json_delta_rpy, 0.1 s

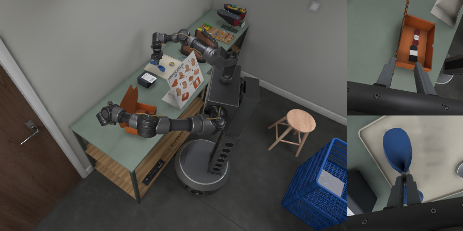R 608 -527 86, 0 -1 -100, -49 -87 1, 8. L 653 236 250, -10 -64 -76, -99 4 10, 36. Base. Camera 195 1020 1443, 8 -59 -80, -97 -22 6

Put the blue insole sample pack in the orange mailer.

{"right": {"position": {"x": -0.7, "y": 2.7, "z": 8.7}, "grip": 0.06}}
